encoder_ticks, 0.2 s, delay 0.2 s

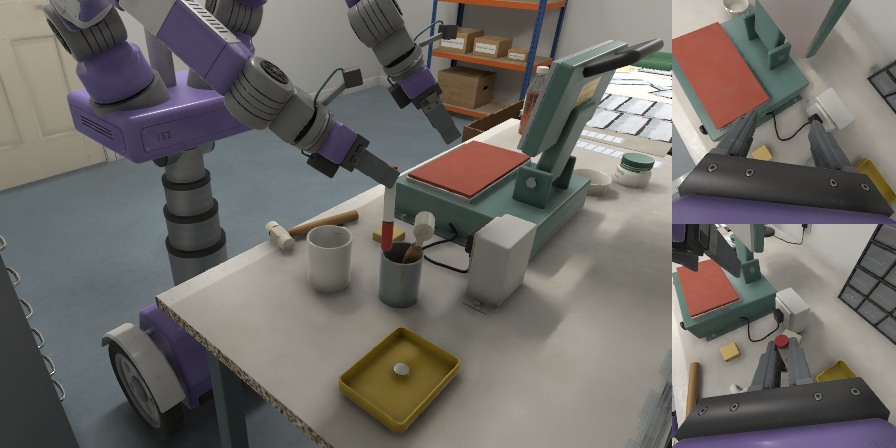R joints 10 57 12 76 42 28 66, 659 -37 235, 44 67 -59, 89 -43 17, 16. L joints -16 53 -6 77 -63 52 -81, 636 163 257, 40 44 -80, 74 -68 0, 72. Torso joints 270. Camera 1049 -575 534, -58 64 -50, 74 68 1
2159,2691,2186,2918,2523,2362,2801,16,1863,2653,1980,2925,1326,2642,1121,72,270

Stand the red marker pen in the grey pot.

2173,2716,2206,2898,2572,2389,2857,0,1863,2654,1980,2925,1326,2642,1121,72,270
